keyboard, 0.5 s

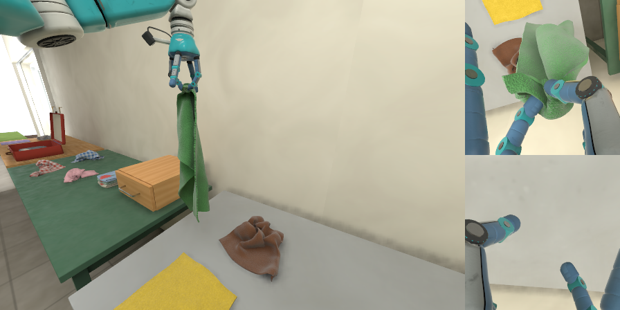R 381 183 41, 0 100 0, -29 0 96, 60, tips 0 -37 124, 96 0 109, 0 36 123, -92 0 112. L -134 -44 518, -1 100 0, -99 -1 15, 6, tips 0 12 121, 82 0 119, 0 -7 119, -76 0 121. Base. Head 34 17. Camera 541, 0 30 95, 100 0 0

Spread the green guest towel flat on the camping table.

R> x1 L> d39 f2 s37 q19 x6
